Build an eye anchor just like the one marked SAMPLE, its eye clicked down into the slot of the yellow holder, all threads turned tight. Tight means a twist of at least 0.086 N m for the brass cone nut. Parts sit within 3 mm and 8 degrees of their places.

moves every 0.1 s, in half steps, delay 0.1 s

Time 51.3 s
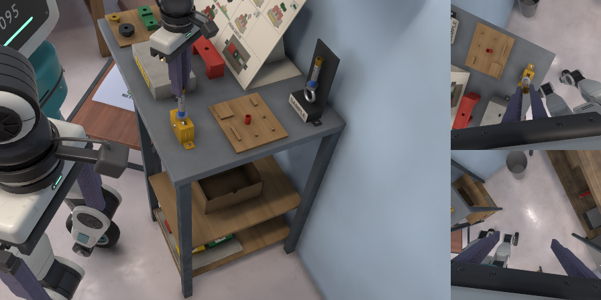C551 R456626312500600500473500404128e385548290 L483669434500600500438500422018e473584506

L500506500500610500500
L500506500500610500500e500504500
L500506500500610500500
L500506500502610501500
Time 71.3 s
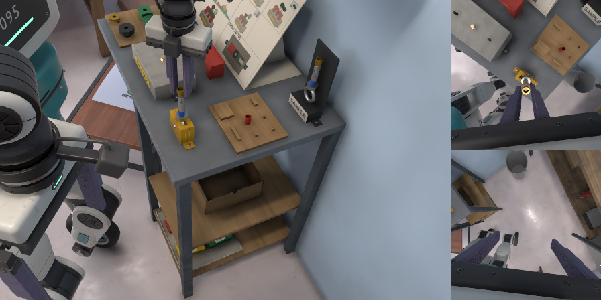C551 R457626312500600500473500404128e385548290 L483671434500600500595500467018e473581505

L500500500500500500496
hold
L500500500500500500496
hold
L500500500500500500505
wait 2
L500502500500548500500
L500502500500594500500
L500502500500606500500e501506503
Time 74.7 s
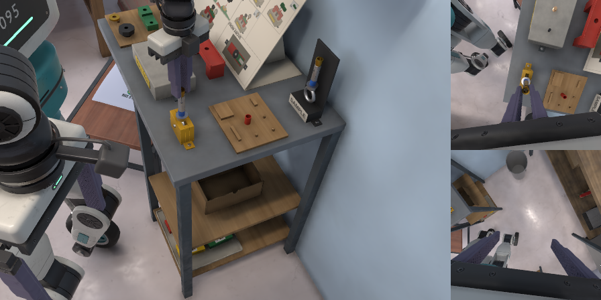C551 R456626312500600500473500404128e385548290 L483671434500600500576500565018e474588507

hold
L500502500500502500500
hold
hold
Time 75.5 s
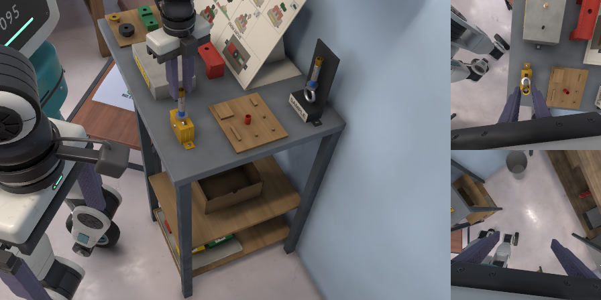C551 R457626312500600500473500404128e385548290 L483671434500600500571500570026e474588507

L500498500500394500500
L500498500500392500500e499490497
L500500500500392500500
L500500500500392500500
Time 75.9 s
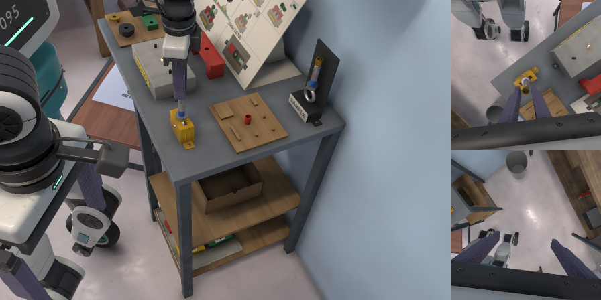C551 R456626312500600500473500404128e385548290 L483671434500600500497500600026e474587506

L500500500500392500500
L500500500500392500500e498494504
L500500500498392499500
L500500500498392499500
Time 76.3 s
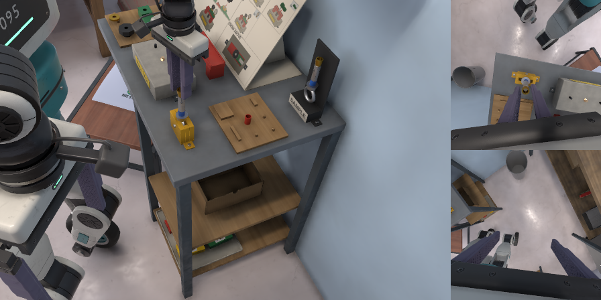C551 R457626312500600500473500404128e385548290 L483671434500600500424500564026e474587506

L500500500500394500500e500492496
L500500500500394500500
L500500500500392500500
L500500500500392500500e500494500
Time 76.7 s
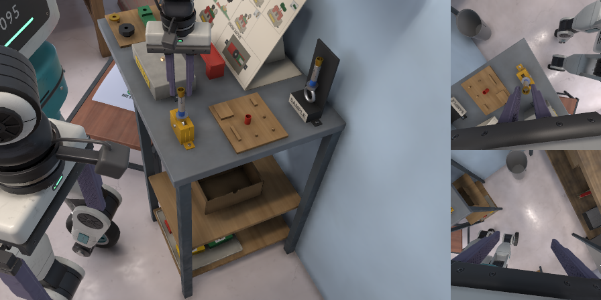C551 R456626312500600500473500404128e385548290 L483671434500600500401500487026e473585506

L500500500500392500500
L500500500500392500500
L500500500500392500500e499492497
L500500500500392500500
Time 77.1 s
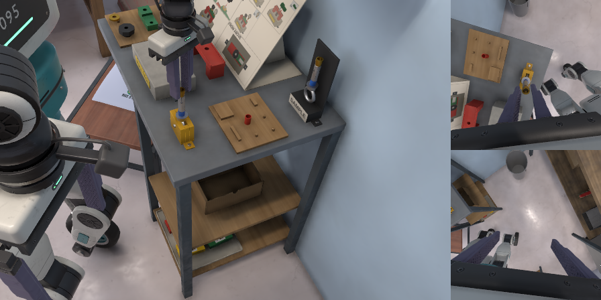C551 R457626312500600500473500404128e385548290 L483671434500600500443500418026e473585506

L500498500500394500500
L500500500500394500500e499492497
L500500500500392500500
L500500500500392500500
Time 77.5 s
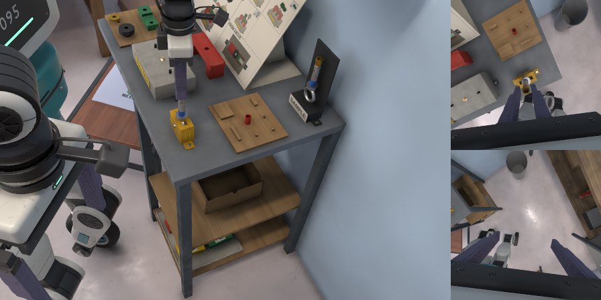C551 R457626312500600500473500404128e385548290 L483671434500600500522500402026e473583505

L500500500500392500500
L500500500500392500500e500492496
L500500500500400500500
L500500500500440500500
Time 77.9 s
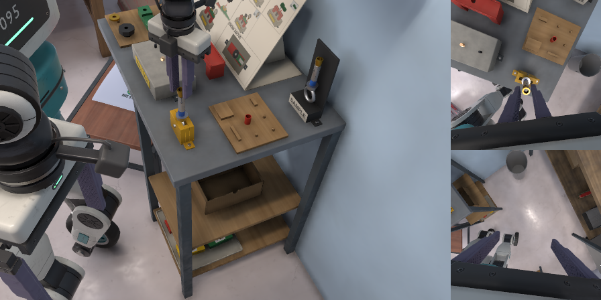C551 R457626312500600500473500404128e385548290 L483671434500600500587500450026e473582505

L500500500500480500500
hold
L500500500500500500496
hold
hold
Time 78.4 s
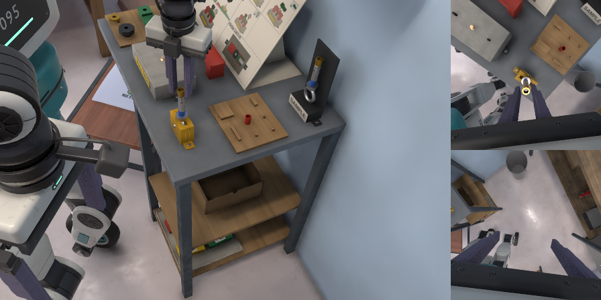C551 R456626312500600500473500404128e385548290 L483671434500600500594500466026e473582505

hold
L500500500500500500496
hold
L500500500500500500496
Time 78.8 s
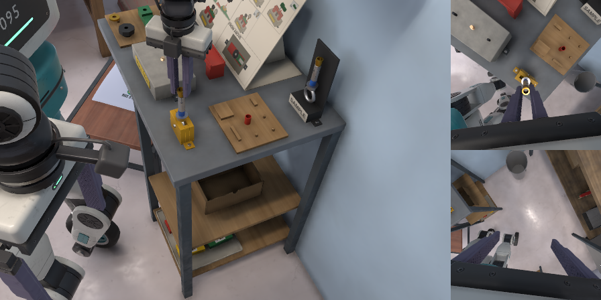C551 R457626312500600500473500404128e385548290 L483671434500600500594500466018e473582505

hold
L500500500500500500496
hold
L500500500500500500505
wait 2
L500500500500546500490
L500502500500592500500e501500498
L500502500500606500500
L500502500500608500500
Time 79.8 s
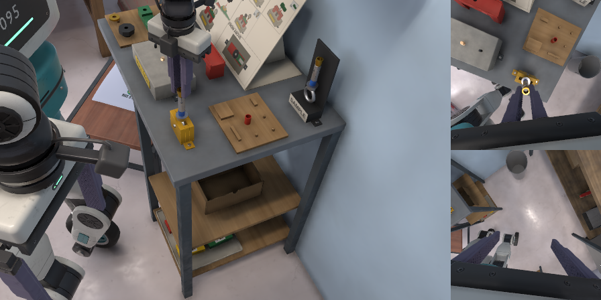C551 R457626312500600500473500404128e385548290 L483671434500600500577500436017e473582505

L500502500500608500500
L500502500500608500500e502506501
L499502502501608498500
L499502502501608498500
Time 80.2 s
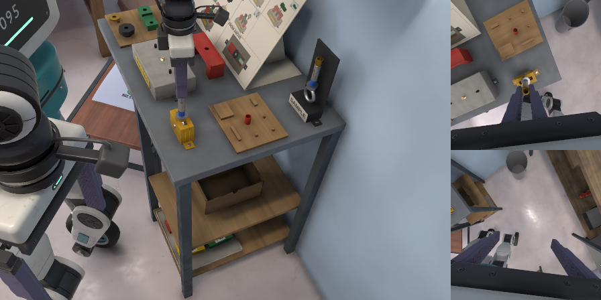C551 R457626312500600500473500404128e385548290 L483671434500600500504500400017e473584506

L499502502500608500500e499504502
L499502502500608500500
L499502502502608501500
L499502502502606501500e503502499
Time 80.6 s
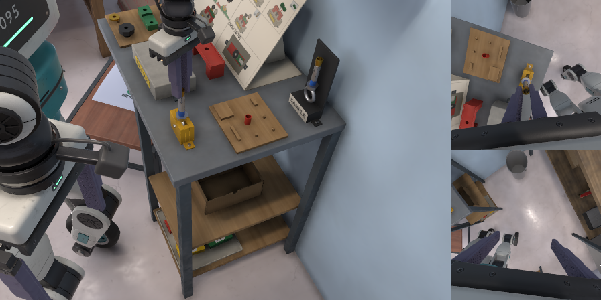C551 R456626312500600500473500404128e385548290 L483671434500600500429500430017e473585506

L499502502500606500500
L499502502500608500500e499502502
L499502502500608500500
L499502502500608500500
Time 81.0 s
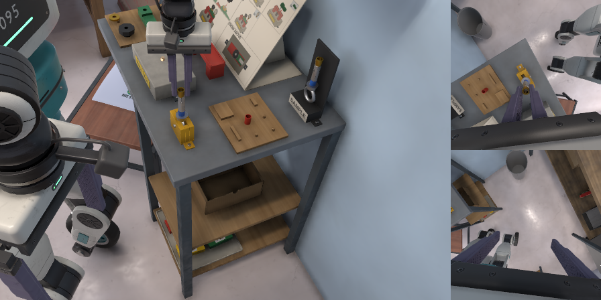C551 R456626312500600500473500404128e385548290 L483671434500600500400500505017e473586506

L499502502501608498500e500502500
L499502502501608498500
L499502502500608500500
L500502500500608500500e501500498
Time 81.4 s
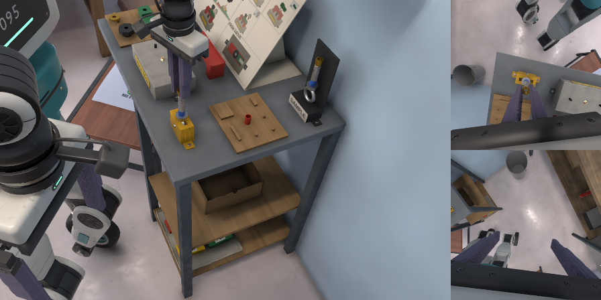C551 R456626312500600500473500404128e385548290 L483671434500600500436500577017e473587507

L500502500500608500500
L500502500502610501500
L500502500500610500500e502502496
L500500500500610500500
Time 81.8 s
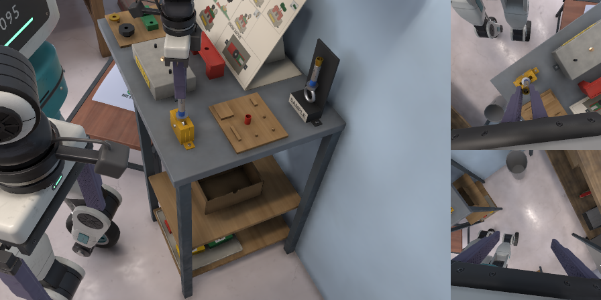C551 R456626312500600500473500404128e385548290 L483672434500600500513500599018e474588507

L500500500501610498500
L502500501501602498500
L500500500500564500500e500498500
L500500500500524500500
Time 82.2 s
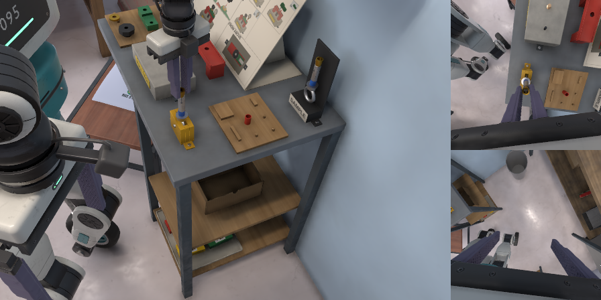C551 R457626312500600500473500404128e385548290 L483672434500600500581500559018e474589507

hold
hold
L500498500
L500494500
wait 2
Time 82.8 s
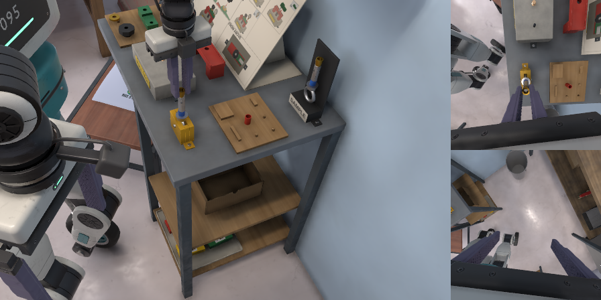C551 R457626312500600500473500404128e385548290 L483672434500600500586500550017e474588507

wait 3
L500498500
L500502500500500500517
hold
L500504500
hold
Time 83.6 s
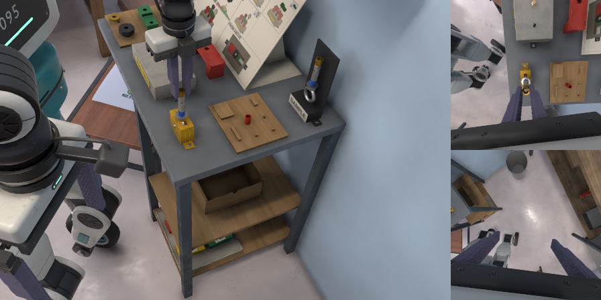C551 R456626312500600500473500404128e385548290 L483672434500600500586500550021e474588507

hold
hold
L500496500
L500480500
L498458499500500500526
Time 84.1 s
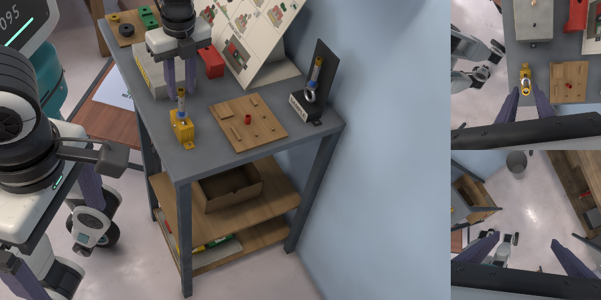C551 R456626312500600500473500404128e385548290 L483672434500600500586500550034e474588507

L489438495
L480426491
L471428487e493460490
L465436484
